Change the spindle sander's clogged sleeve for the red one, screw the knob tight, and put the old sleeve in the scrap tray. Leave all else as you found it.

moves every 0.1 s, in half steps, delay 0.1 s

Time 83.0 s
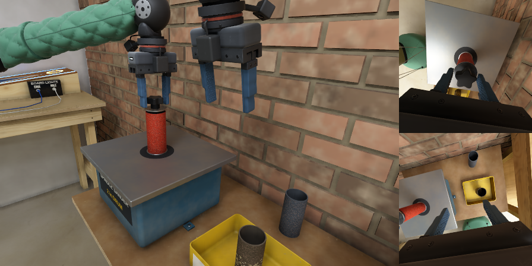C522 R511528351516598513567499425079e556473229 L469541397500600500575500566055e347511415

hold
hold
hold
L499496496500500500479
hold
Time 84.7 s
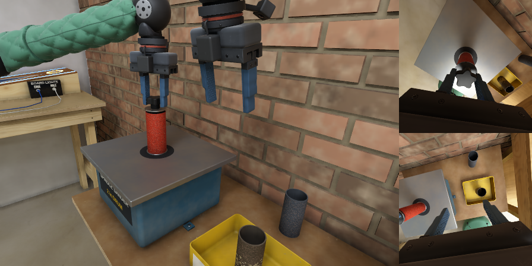C522 R512528351516598513567499425079e556473229 L469541397499600500587501451043e348515416

L500498497500618497500
L500498497499618498500
L500498497499620498500e508516501
L500500497499618498500
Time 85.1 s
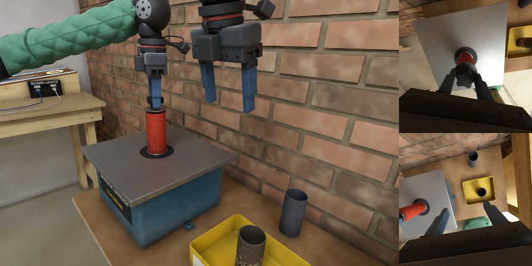C522 R512528351516598513567499425079e556473229 L469541397499600500523501403043e349517416

L499500496499616498500
L499500496499616498500e508518501
L499500496499618498500
L499500496499620498500
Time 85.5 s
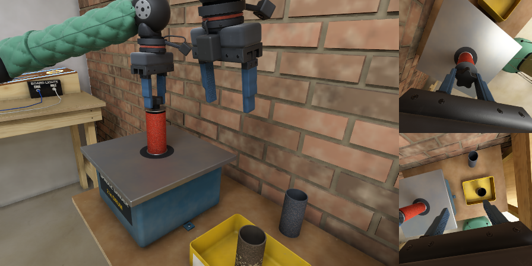C522 R512528351516598513567499425079e556473229 L469541397500600501444500417043e349519416

L499500496499618498500e513516500
L499500496500616500500
L499500496500616500500
L499500496498618501500e513514500
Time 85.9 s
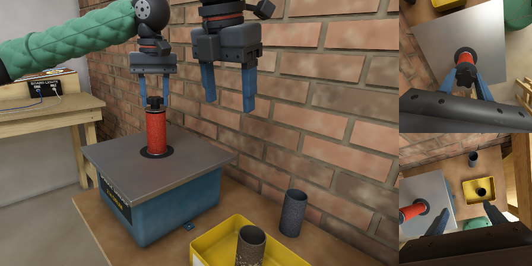C522 R512528351516598513567499425079e556473229 L469541397500600501401500486043e349520416

L499500496500618500500
L499500496500616500500
L499500496500620500500e510512500
L499500496500620500500
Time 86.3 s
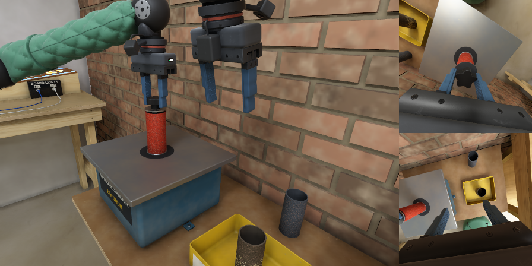C522 R512528351516598513567499425079e556473229 L469541397500600500423500563043e350522416

L497500497500618500500
L497500497500590500500
L499500496500544500500
hold
